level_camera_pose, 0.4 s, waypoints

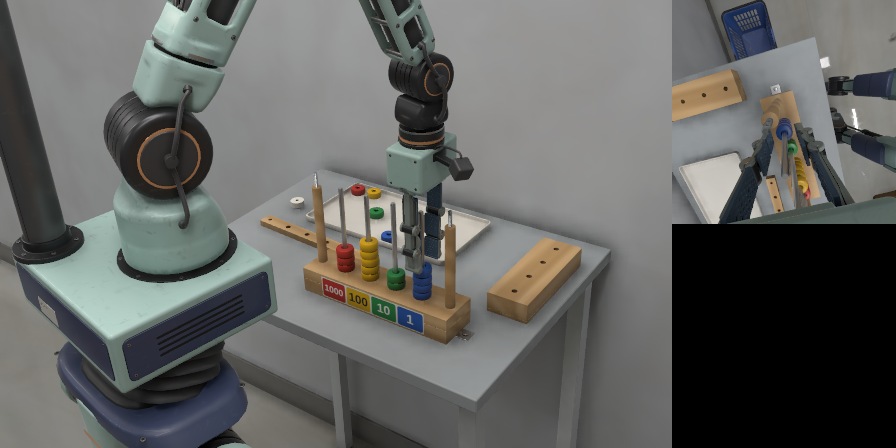R 88 654 1071, 0 100 0, -63 0 -78, 39. Base. Camera 781, -3 49 87, 100 7 0
R522664518500600500437500422039 B500500500

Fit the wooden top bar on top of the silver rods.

R521639520499600500437500422039
